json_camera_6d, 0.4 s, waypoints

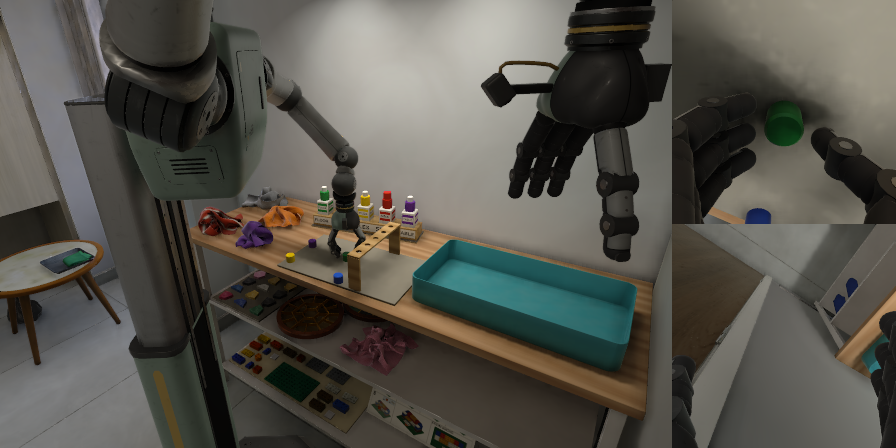R 234 -16 398, 5 91 41, 0 -41 91, 126, tips 0 -75 145, 23 74 147, 0 74 147, -23 74 147. L 36 88 1331, 5 91 40, 100 -1 -9, 40, tips 0 29 145, 23 -28 147, 0 -28 146, -23 -28 146. Base. Camera 670, -5 -91 -41
{"right": {"position": [0.234, -0.016, 0.398], "rotation": [-0.999, 0.042, 0.018, 0.000, -0.409, 0.913], "gripper": 0.126, "thumb": [0.000, -0.075, 0.145], "index": [0.023, 0.074, 0.147], "middle": [0.000, 0.074, 0.147], "ring": [-0.023, 0.074, 0.147]}, "left": {"position": [0.036, 0.088, 1.331], "rotation": [0.079, -0.406, 0.910, 0.996, -0.012, -0.091], "gripper": 0.040, "thumb": [0.000, 0.029, 0.145], "index": [0.023, -0.028, 0.147], "middle": [0.000, -0.028, 0.146], "ring": [-0.023, -0.028, 0.146]}, "base": [0.000, 0.000, 0.000]}

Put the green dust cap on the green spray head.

{"right": {"position": [0.234, -0.017, 0.398], "rotation": [-0.999, 0.043, 0.019, 0.000, -0.409, 0.912], "gripper": 0.126, "thumb": [0.000, -0.075, 0.145], "index": [0.023, 0.074, 0.147], "middle": [0.000, 0.074, 0.147], "ring": [-0.023, 0.074, 0.147]}, "left": {"position": [0.038, 0.103, 1.338], "rotation": [0.078, -0.407, 0.910, 0.996, -0.014, -0.092], "gripper": 0.039, "thumb": [0.000, 0.028, 0.144], "index": [0.023, -0.028, 0.147], "middle": [0.000, -0.028, 0.146], "ring": [-0.023, -0.027, 0.146]}, "base": [0.000, 0.000, -0.001]}
